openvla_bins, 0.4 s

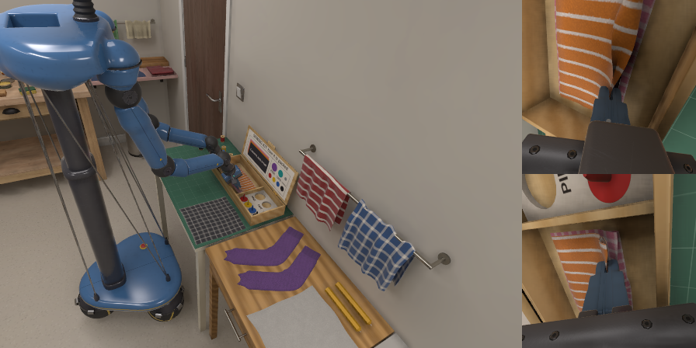R -126 63 1681, 27 62 74, -83 54 -15, 2. L -204 -26 1784, 27 62 74, -83 54 -15, 3. Base. Camera 1108, 10 -79 -60

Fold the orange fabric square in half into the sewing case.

127 128 127 128 128 128 54 128 128 128 128 128 128 48 128 128 128
